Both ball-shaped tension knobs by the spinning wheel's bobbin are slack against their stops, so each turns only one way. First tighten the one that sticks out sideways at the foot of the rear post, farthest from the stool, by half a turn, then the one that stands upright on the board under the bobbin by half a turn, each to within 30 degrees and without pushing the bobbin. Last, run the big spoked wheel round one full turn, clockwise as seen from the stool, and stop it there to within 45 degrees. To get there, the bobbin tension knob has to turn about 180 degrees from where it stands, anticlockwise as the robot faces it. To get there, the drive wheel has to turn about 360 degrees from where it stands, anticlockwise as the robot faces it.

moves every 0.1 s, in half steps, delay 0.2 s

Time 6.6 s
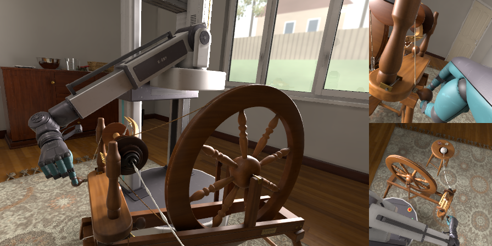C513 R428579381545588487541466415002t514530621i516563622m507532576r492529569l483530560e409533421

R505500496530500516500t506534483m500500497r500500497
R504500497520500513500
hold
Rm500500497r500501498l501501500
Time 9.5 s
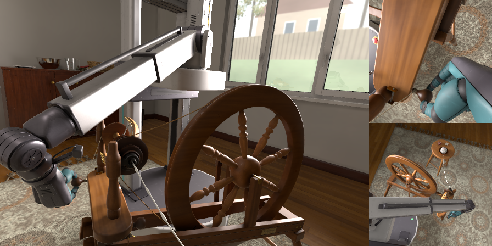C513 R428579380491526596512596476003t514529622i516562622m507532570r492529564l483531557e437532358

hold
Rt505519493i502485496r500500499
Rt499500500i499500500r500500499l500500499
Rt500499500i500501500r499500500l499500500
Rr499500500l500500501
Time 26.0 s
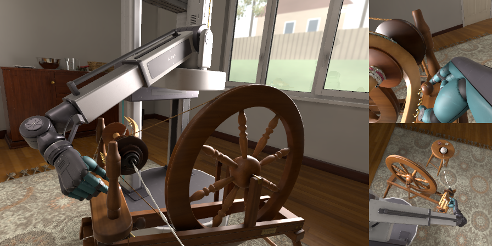C513 R459569362577559525531500405025t515520621i515583623m507537587r491531578l482532570e424533392

R494502508i501486499
R488502505i501485499
R484502501i502485500
R485502490i502487500
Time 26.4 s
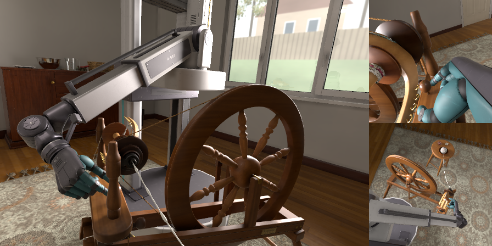C513 R457569363577559525531500405023t515520621i514580622m507537587r491531578l482532570e423533393

R489502483i501496500
R494502486i500506501
Ri499509501
hold
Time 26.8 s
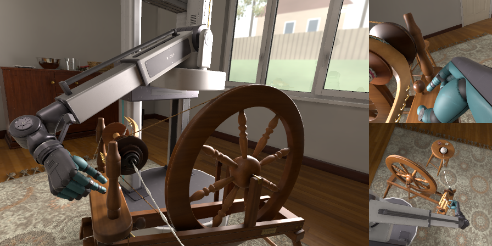C513 R454569361577559526531501405017t515520622i516567622m507537587r491531578l482532570e419533390

hold
R494488494502500505500t500501501
R486470488504500514500t500498501i500503500
R487452482506500531500
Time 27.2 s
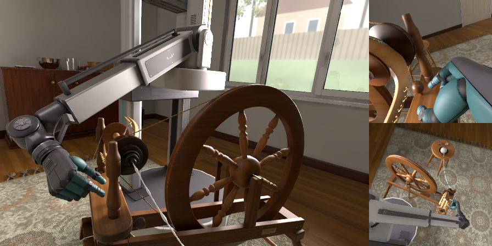C513 R453568360576560526531502405020t515520622i515574623m507537587r491531578l482532570e419531390

R492442476510502546500t500498500
R500438475509504552500
R505438478505504555500
R508434480500504556500
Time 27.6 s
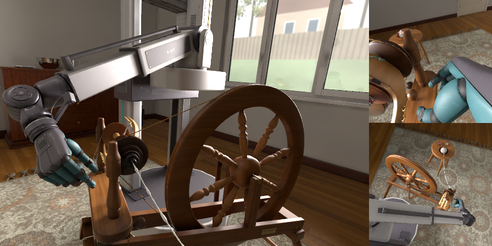C513 R450557356556577530527516405023t515518622i515577623m507537587r491531578l482532570e426510386

R513430480497504557500
R519426481493502555500
R527422478489500555500
R539418478484498552500
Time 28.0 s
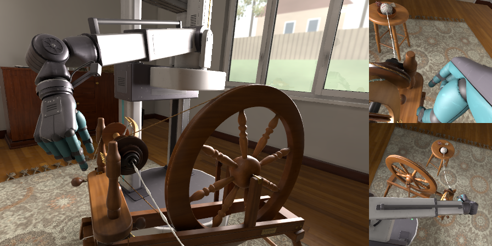C513 R451542352521594528516525404024t515518622i515577623m507537587r491531578l482532570e445487385

R552418478483496550500
R575424483482494543500
R594436484484490535500
R616458491489486526500
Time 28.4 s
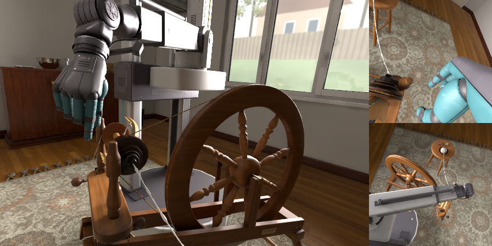C513 R460525347485597516511518402024t515518622i515577623m507537587r491531578l482532570e470471388

R627482499495484518500
R631506508504482509500
R629520514510482503500
R626532523514484499500
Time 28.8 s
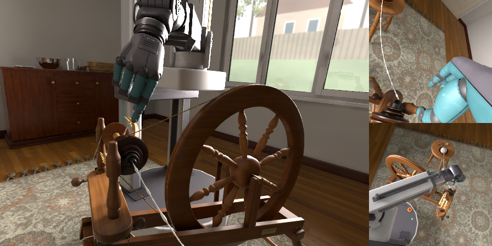C513 R485519346469595510519516403024t515518622i515577623m507537587r491531578l482532570e495467391

R622540530519486499500
R619546536523486499500
R616548541527486496500
R613548551529486497500
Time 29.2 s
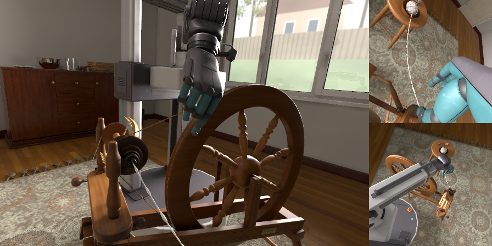C513 R508524351467593516528526408024t515518622i515577623m507537587r491531578l482532570e510469392

R611544556531486501500
R611532561537486506500
R608514561538486513500
R590474548532490526500
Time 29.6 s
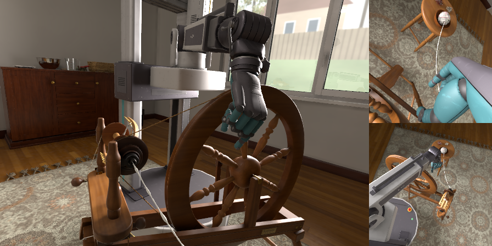C513 R535533364462586534537548420024t515518622i515577623m507537587r491531578l482532570e534475391

R572432531521494538500
R556404518504500543500
R548394516491502547500
R551404527481502544500
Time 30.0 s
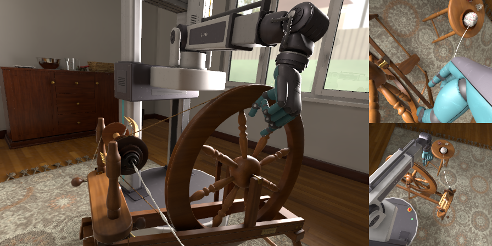C513 R550520372441569542526566429024t515518622i515577623m507537587r491531578l482532570e559467390

R558422540476500542500
R564444554473496538500
R567464562472494532500
R568480568470490527500
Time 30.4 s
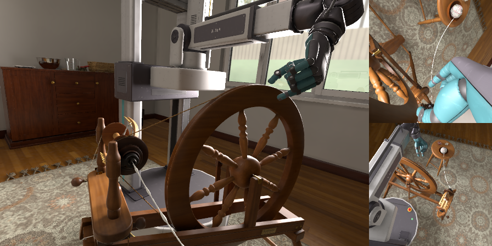C513 R561502379422554530508557418024t515518622i515577623m507537587r491531578l482532570e581459404

R566490573472488524500
R562496576471486521500
R560500579468484517500
R556506582468482513500
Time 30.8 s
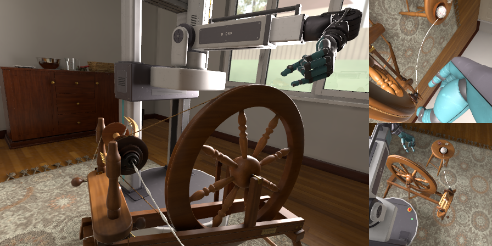C513 R575497394411544511507538408024t515518622i515577623m507537587r491531578l482532570e596463427

R550512581469480511500
R540518571471480507500
R527522557477482506500
R512528538485488503500
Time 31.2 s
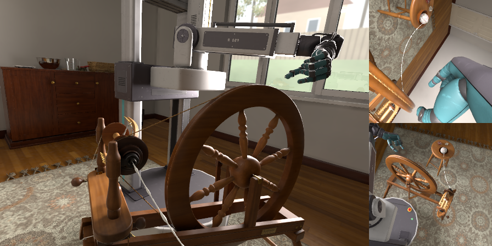C513 R586498410408536487519516403024t515518622i515577623m507537587r491531578l482532570e603472452

R502530522490492502500
R499520506
hold
hold
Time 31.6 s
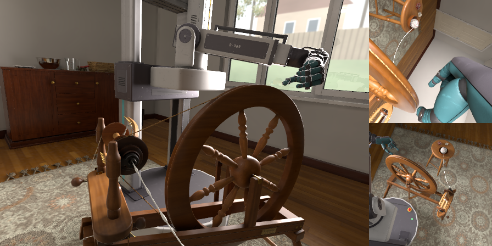C513 R588503415408533478526507404024t515518622i515577623m507537587r491531578l482532570e602479461

hold
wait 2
R497504496
hold
hold
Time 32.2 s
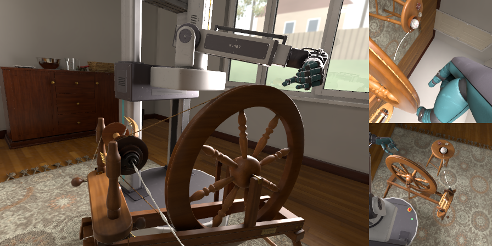C513 R588503415408533478526508404024t515518622i515577623m507537587r491531578l482532570e602479461

hold
R490518502500498500500i500503500
R482532504t500502500i500502500
R478540502
